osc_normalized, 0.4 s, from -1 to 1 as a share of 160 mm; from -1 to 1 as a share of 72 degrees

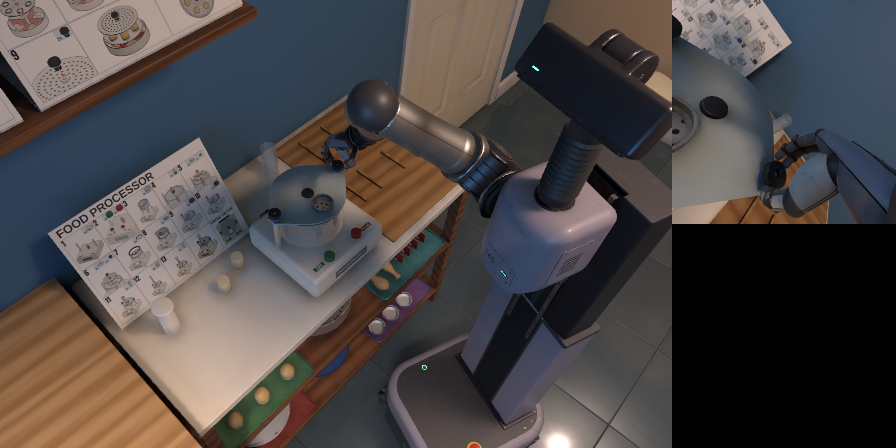R 227 -496 216, -1 0 -100, 43 -90 0, 34, tips 12 15 103, 20 62 105, 5 62 105, -9 36 47. Base. Camera 663 388 1257, -27 -54 -80, -90 44 0

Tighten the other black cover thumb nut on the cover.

[0.002, 0.006, 0.005, 0.003, 0.001, 0.629, 0.14, 0.000, 0.000, 0.000, 0.000, 0.000, 0.000, 0.000, 0.006, 0.000, 0.000, -0.006, 0.026, 0.000, 0.000, 0.000]
